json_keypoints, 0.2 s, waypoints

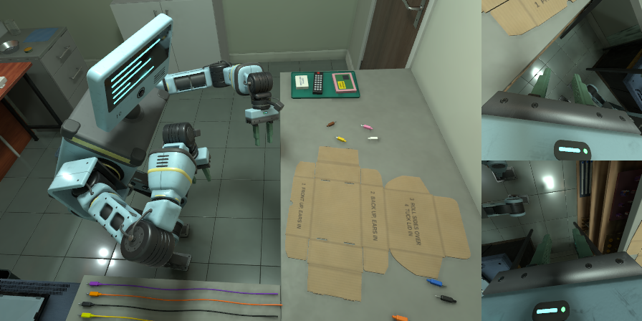R 398 -145 119, 12 1 -99, 99 12 12, 42. L 599 33 116, 6 -50 -87, -82 -52 24, 42. Base. Camera 665 -740 927, -13 64 -76, 99 10 -9
{"right": {"points": [383.4, -146.1, 238.5, 367.9, -149.1, 115.6, 428.6, -141.8, 123.2]}, "left": {"points": [591.9, 92.8, 220.2, 573.7, 17.3, 123.7, 624.1, 49.6, 108.6]}, "base": [0.0, 0.0, 0.000]}

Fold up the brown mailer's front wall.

{"right": {"points": [383.7, -146.8, 238.2, 368.1, -149.7, 115.4, 428.7, -142.3, 122.9]}, "left": {"points": [592.1, 92.1, 220.1, 573.8, 16.6, 123.6, 624.2, 48.9, 108.4]}, "base": [62.8, 7.5, -0.044]}
